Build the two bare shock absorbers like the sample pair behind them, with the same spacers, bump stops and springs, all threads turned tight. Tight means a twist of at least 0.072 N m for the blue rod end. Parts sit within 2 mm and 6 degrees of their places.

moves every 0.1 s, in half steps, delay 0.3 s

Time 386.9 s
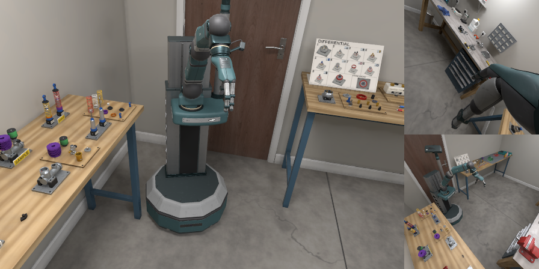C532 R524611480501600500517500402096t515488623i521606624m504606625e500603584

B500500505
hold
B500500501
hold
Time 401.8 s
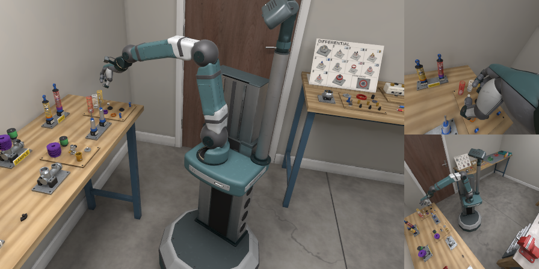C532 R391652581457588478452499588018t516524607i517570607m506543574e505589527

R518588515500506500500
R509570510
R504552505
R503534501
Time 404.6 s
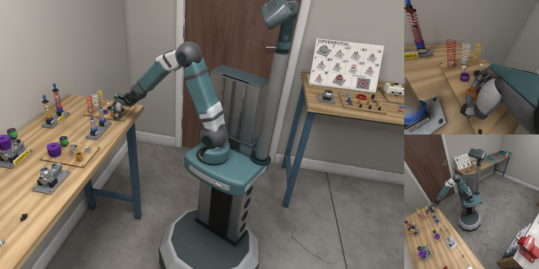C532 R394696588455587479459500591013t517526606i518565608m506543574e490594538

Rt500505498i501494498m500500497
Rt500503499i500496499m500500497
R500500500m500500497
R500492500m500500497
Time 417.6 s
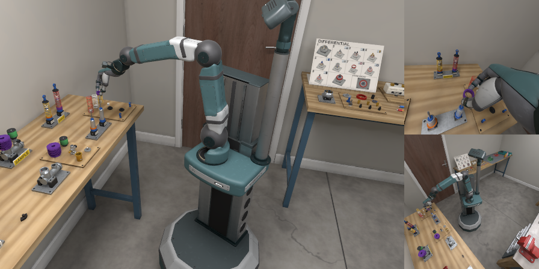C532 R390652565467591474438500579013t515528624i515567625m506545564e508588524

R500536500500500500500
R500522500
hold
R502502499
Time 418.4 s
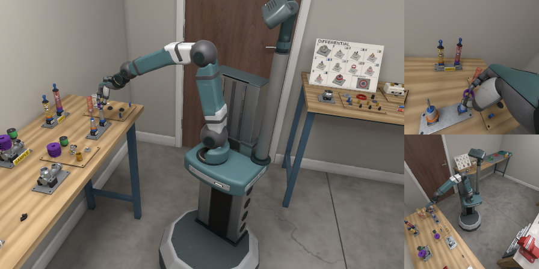C532 R390666564467591474438500579013t515528624i515567625m506545565e504589526

R497518499503498501500
R498522501
R500532500500500500500
R502542499
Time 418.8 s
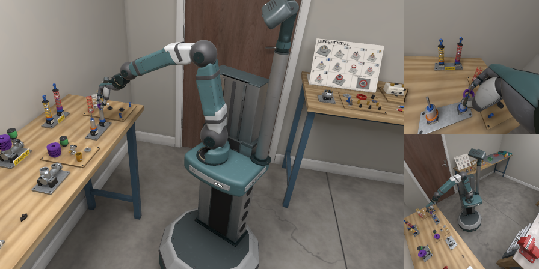C532 R390668564467591474437500578013t515528624i515567625m506545565e503589526

R500542500
R500538500
R500532500
R500526500
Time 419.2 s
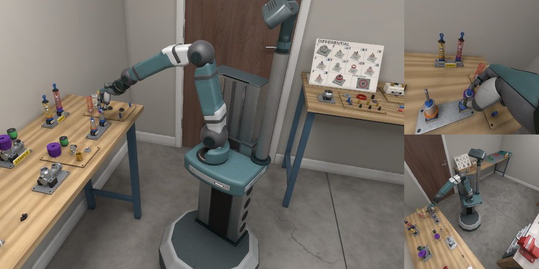C532 R389674564467591474437499578013t515528624i515567625m506545565e501589527

R501516502
R501510502
R500504500
Rt500504499i501497500
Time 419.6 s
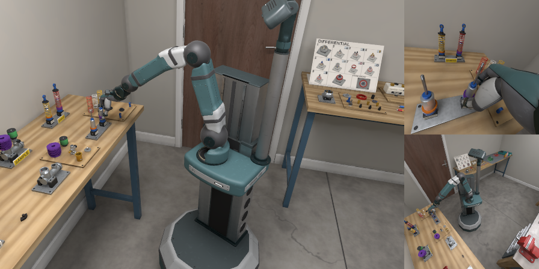C532 R389682564467591474437499578013t515528624i515567625m506545565e498590528

Rt500501500i500499500
R500498500t500499500i500501500
Rt500497500i500503500
Rt500496500i500504500
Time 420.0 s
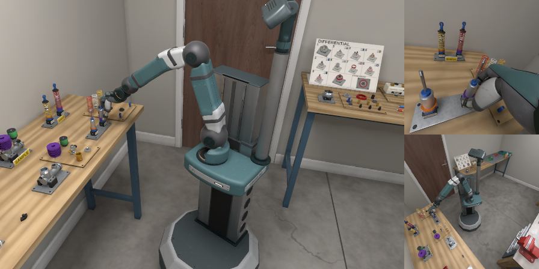C532 R389683564467591474437499578013t515528624i515567625m506545565e497590529

Ri500503500
Rt500496500i500501500m500499504
R500498500t500505500i500495500m500499509
R500490500i500495500
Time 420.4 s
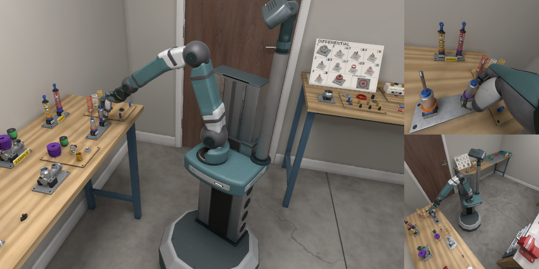C532 R389683564467591475437499578018t515525625i515571625m506545565e497590529

R500476500i500495500
R502456499t500502499
R500436500t501507498i501493498m500500499
R500418500t501512497i502489497m500500497
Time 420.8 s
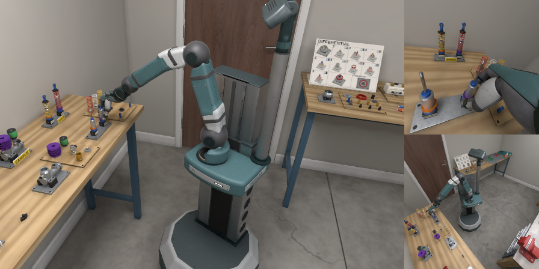C532 R389682564467591475437499578014t515527625i515568625m506543573e498590528

R500408500t499500500i500499500m500500501
R500414500t500501500i500498500m500500499
R499430503500502500500t499493502i498505502m500500502
R495452518497506503500i499504501
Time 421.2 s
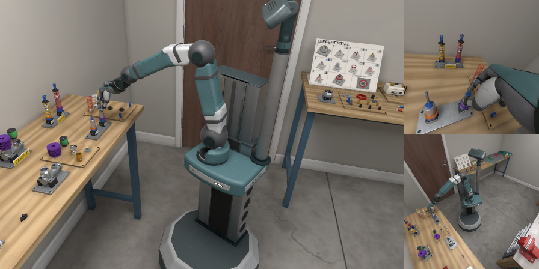C532 R389669564467591475437499578003t516534623i516560624m506544572e503589526

R493474536496514508500
R490500558493520511500
R486520574492526515500
R485540583491528518500
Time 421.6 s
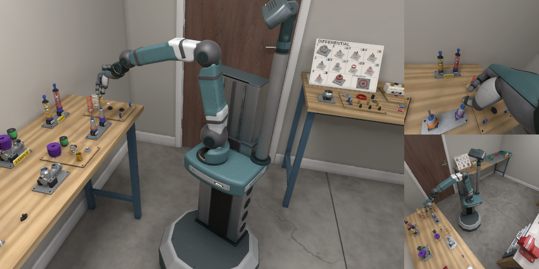C532 R389653566465590475439499579008t515531624i515563625m506543574e507588525

R486554585491528518500
R487566582491526518500
R488574578493524517500
R490580564494520515500
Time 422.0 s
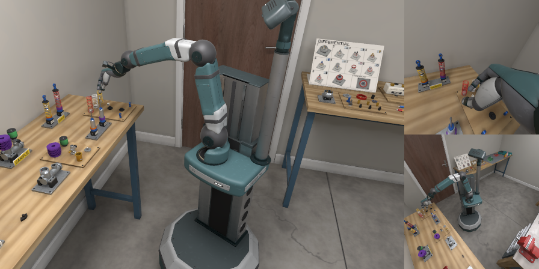C532 R386656580452585477454498589010t515529625i515564625m506544574e502589529

R493580551495514510500
R498570532498508507500
R501556516499504504500
R502538508
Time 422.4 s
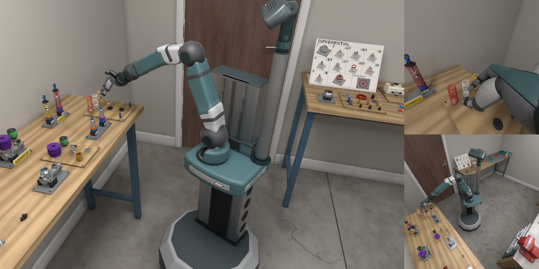C532 R382671596439577481470500596010t515529625i515564625m506544574e492594537

R501524504
R503512501500500500500
hold
hold
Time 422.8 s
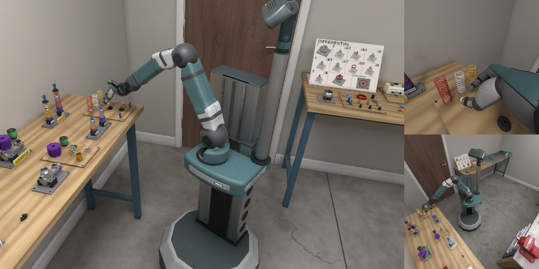C532 R381684601435574483475500597010t515529625i515564625m506544574e485597542

hold
R493506498
R486512496500498500500
R479520494
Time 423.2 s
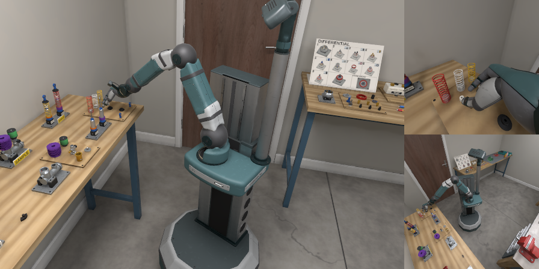C532 R381685601435574483475500597010t515529625i515564625m506544574e485598542

R477524495500496500500
R482522495
R491514497t500506500i500496500
R497508499
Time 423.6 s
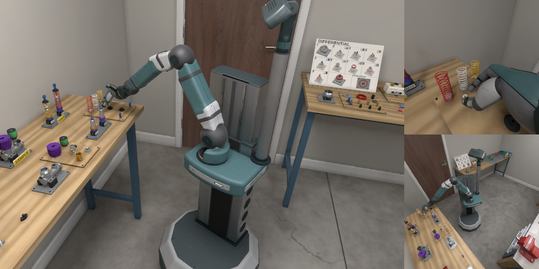C532 R378689600436574482473500596010t515529625i515564625m506544574e482599544

Rt500506500i500495500
Rt500504500i500495500
Rt500502499i500499499
Rt500504498i500497498m500500498
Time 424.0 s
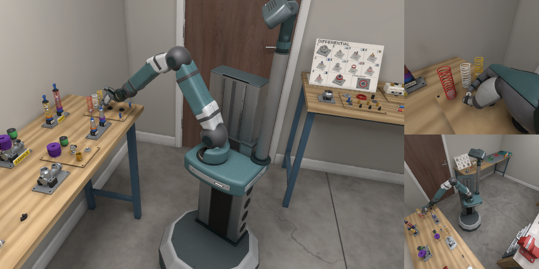C532 R376692600436574481472500596004t515534625i515561625m506544574e479601545

Rm500500497
Rt500505499i500496499m500500497
Rm500500497
Rm500500497
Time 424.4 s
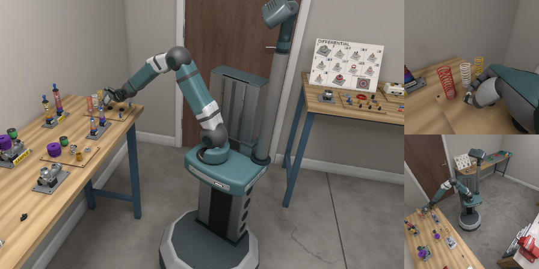C532 R376692600436574481472500596002t515536624i516560625m507544573e479601545

Ri501496499
R500498500
R500490500
R500476500
R501452497
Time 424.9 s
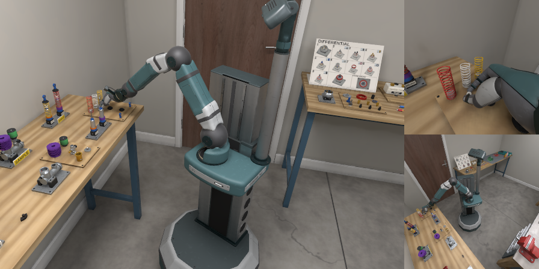C532 R376692600436574481472500596001t515536624i516560625m507544569e479601545

R502430493
R505414475500496500500
R508410455500494500500
R510416434500490500500
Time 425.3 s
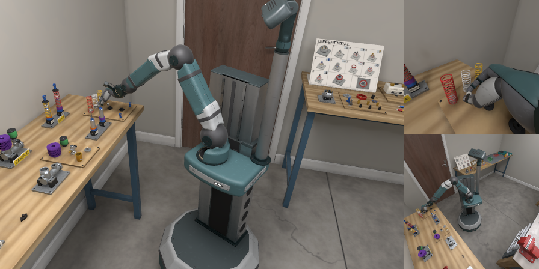C532 R376684599436574481472500596001t515536624i516560625m507544569e482599543

R511428418500488500500
R514442407500486500500
R516452400500484500500
R516464396499482498500
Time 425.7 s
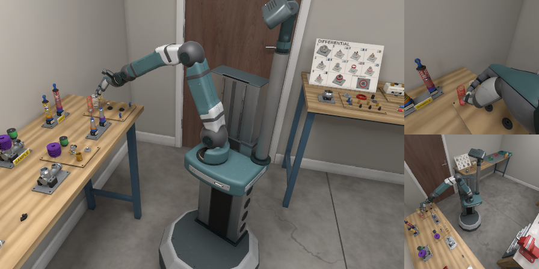C532 R378665588437574478467500594001t515536624i516560625m507544569e492593535

R515474392499482498500
R514482394500482500500
R514492401500482500500
R510502415498484501500t501504499i500496499m500500499
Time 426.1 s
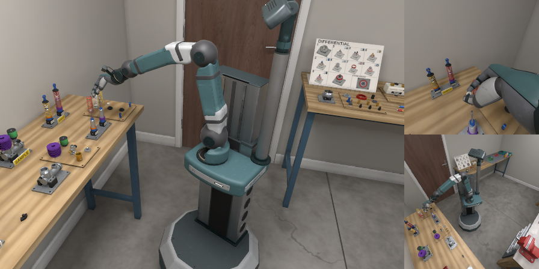C532 R382656567440575471456500590001t515536624i516560625m507544569e504589526

R506512435498488501500
R502518461
R500516481499496498500
R499510492
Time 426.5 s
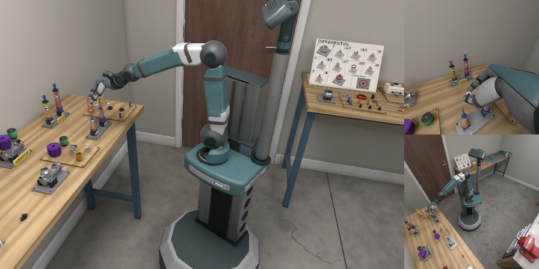C532 R386655548443574464446500584001t515536624i516560625m507544568e512587521

hold
hold
hold
R499506498
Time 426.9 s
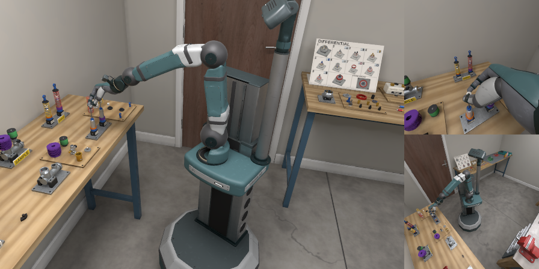C532 R386657544445575462444500583001t515536624i516560625m507544568e513587521

R501512496499500503500
R501518496
R501524497500500500500
R500534500
R500542500
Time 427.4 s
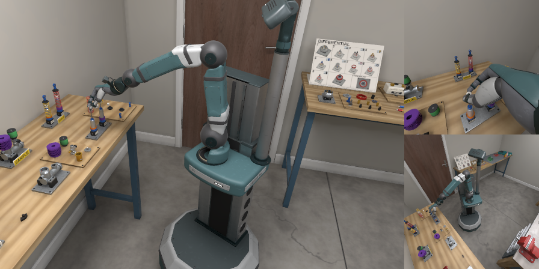C532 R386659543444574462444500583001t515536624i516560625m507544568e512587521

R500538500
R500530500
R500520500
R500512500
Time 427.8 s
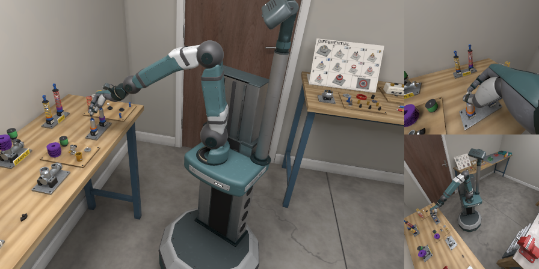C532 R386667543444574462444500583001t515536624i516560625m507544568e509588522

hold
Rt500503499i500497499
Rt500501500i500499500
R500498500t500499500i500501500
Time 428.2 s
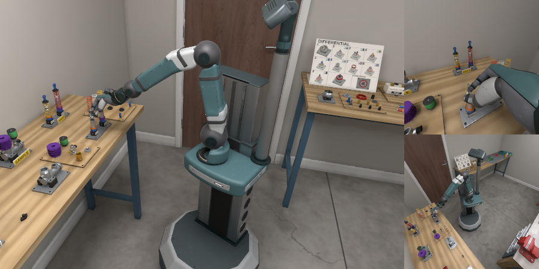C532 R386671543444574462444500583001t515536624i516560625m507544568e507588523

Rt500497500i500503500
Rt500495500i500505500
hold
Rt500496500i500501500m500500502
R500498500t500493500i500503500m500499503
R500490500t500492500i500506500m500499504
R500478500t500493500
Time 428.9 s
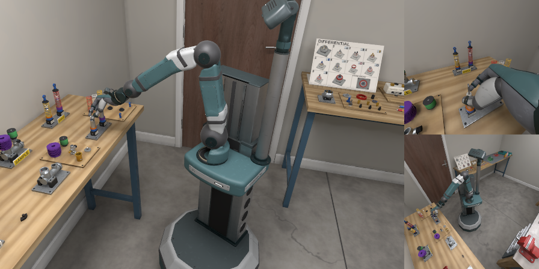C532 R386670543444574462444500583009t515531625i516565625m507544568e507588523

R501458502m500500502
R499440509501500497500m500501502
R495436529505502496500
R490444552506504494500
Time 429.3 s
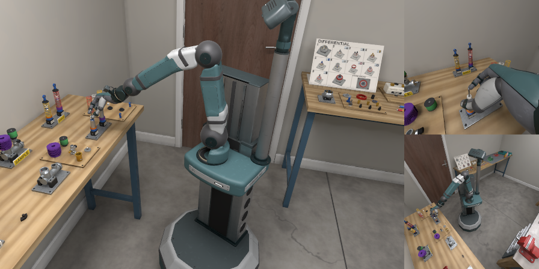C532 R386667543444574462444500583019t515523625i516571625m507543572e508588522

R484460575509504489500
R480476593512504486500
R479492602514504485500
R479504604512502486500
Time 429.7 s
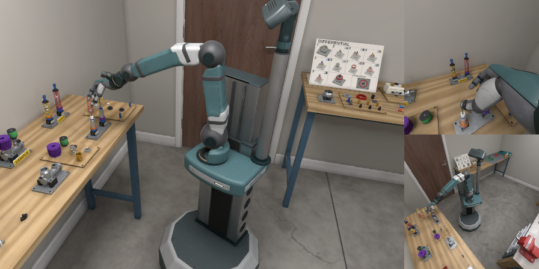C532 R384654552447578466445499584020t515522624i516571626m507544574e511587522

R479512604512502486500
R480518606512500486500
R480524606510500486500
R481526603510500486500
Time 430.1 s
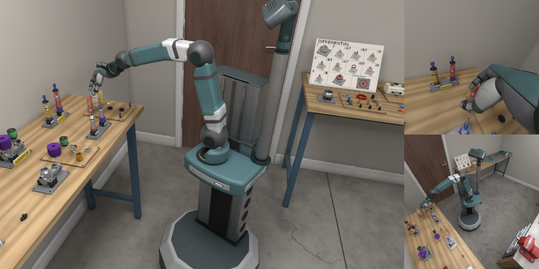C532 R380653573456586474447498585021t515522624i516571626m507544574e501589528

R481530601508498485500
R482534599508498485500
R484534592508496487500
R485534583507496489500
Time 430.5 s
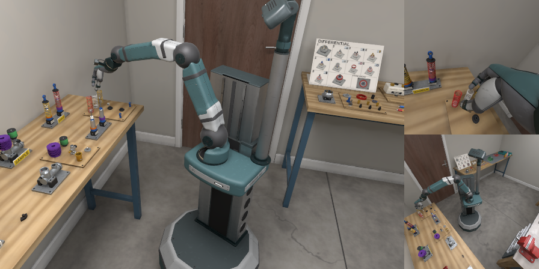C532 R375659596466592481446498584021t515522624i516571626m507544574e488595538

R488532565504498492500
R492528547503498495500
R497522524503498497500
R501518508
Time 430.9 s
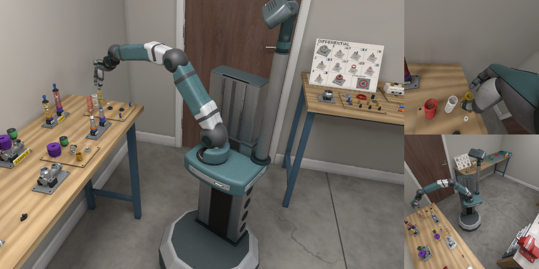C532 R372667615477596484443500582021t515522624i516571626m507544574e476605549

R501510502
hold
hold
hold
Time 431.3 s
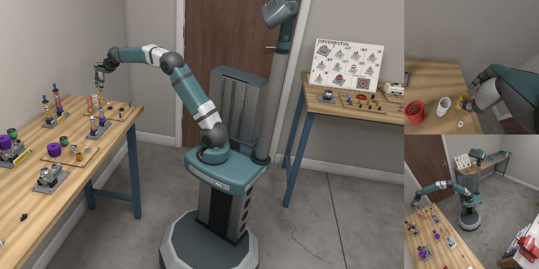C532 R371671619479597485443500582021t515522624i516571626m507544574e472610554

R502508499
R502516499
R499522498
R499526498
R499522498
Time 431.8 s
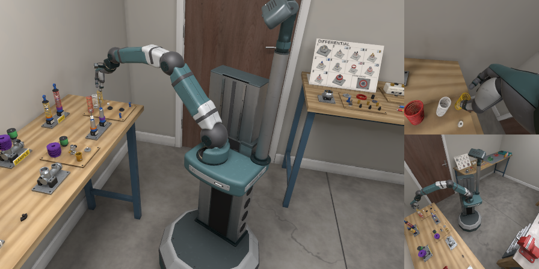C532 R371672619479597485443500582021t515522624i516571626m507544574e472610554

R500514500t500506500i499495500
hold
R502504499i500494500
hold
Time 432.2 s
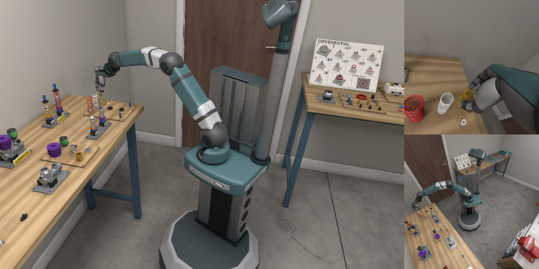C532 R371677619479597485443500582021t515522624i516571626m507544574e472610554

Rt500504499i501495499
Rt501509497i502491497m500500497
Rt501509497i501491497
Rt501510498i501491498m500500497
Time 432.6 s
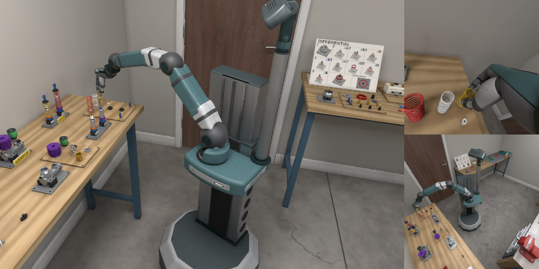C532 R371678619479597485443500582013t515527625i515566626m507544574e472610554

Rm500500497
Rm500500497
Ri501490497m500500497
R500498500t501510497i501489497m500500497
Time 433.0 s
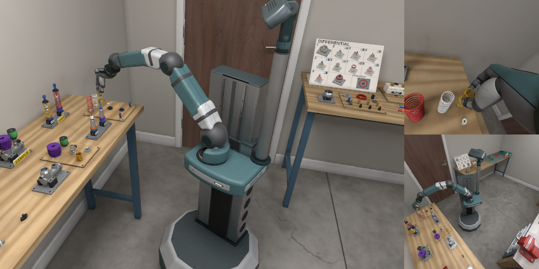C532 R371678619479597485443500582011t515529624i515565625m507544571e472610554

R500488500m500500497
R500476500m500500497
R500454500t501511497m500500497
R500436500i502489497m500501498
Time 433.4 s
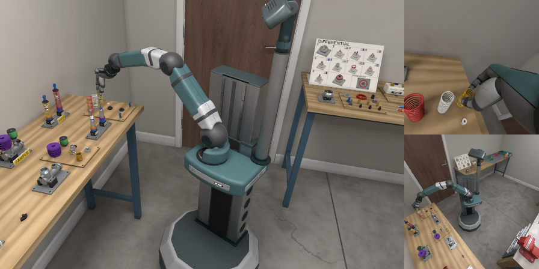C532 R371678619479597485443500582011t515529624i515565625m507544567e472610554

R501428497
R502430493i502488497
R505440471500496500500t501512497
R508448447500494500500
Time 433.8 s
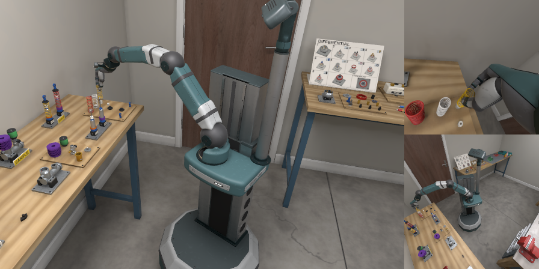C532 R371669619479597485443500582011t515529624i515565625m507544563e473609553

R513454424500490500500i502488496
R518458408499488498500
R519464399499488498500
R518468395500486500500
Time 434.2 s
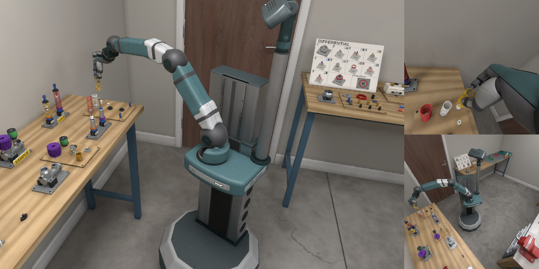C532 R373654611479597485440500580011t515529624i515565625m507545563e478603547

R516472394500486500500
R518476393499484498500
R518480393499484498500
R517482391497484499500
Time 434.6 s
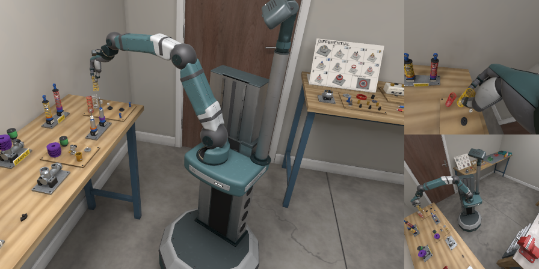C532 R377647592480597483433499574011t515529624i516564625m507545563e486596538

R517484391498482501500
R516488394500482500500
R514494403499482498500
R513502418499486498500
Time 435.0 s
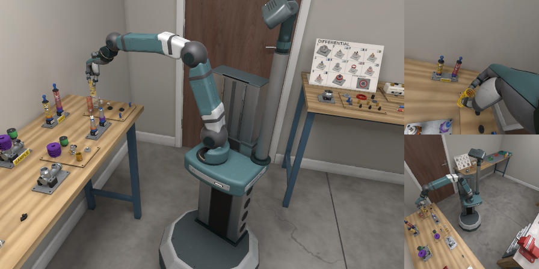C532 R381643569483597481425500566011t515529624i516564625m507545563e496591529

R508514441498490501500
R504524461500494500500
R501538479499496498500
R499546492
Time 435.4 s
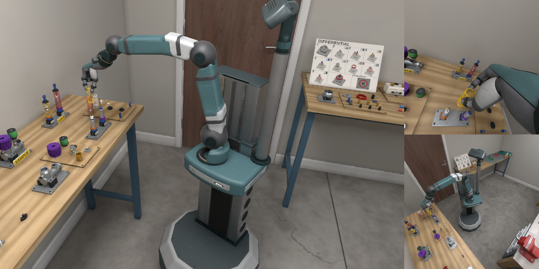C532 R385641549486597479417500556011t515529624i516564625m507545563e504589524

R499538496
R499524498
R500512500t502513497i501488497
hold
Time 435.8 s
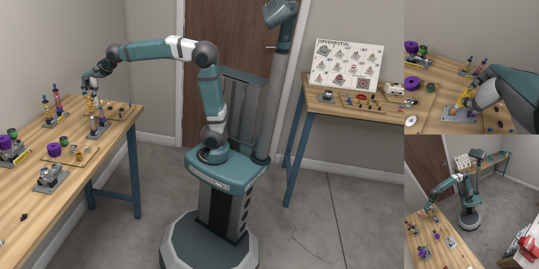C532 R386649544487597478415500553011t515529624i516564625m507545563e505588523

hold
hold
R497504499502496499500
R497510499504494499500
